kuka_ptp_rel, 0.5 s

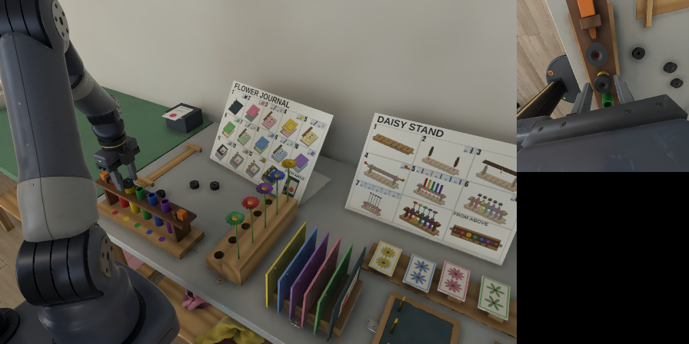R joints -44 37 96 0 47 129, 367 292 140, 1 0 -100, 100 9 1, 42. Torso joints 548. Base. Camera -59 -439 727, 67 44 -60, 54 -84 -2

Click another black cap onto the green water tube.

PTP_REL {A1 6.90, A2 1.04, A3 -5.19, A4 0.09, A5 4.11, A6 -5.99}
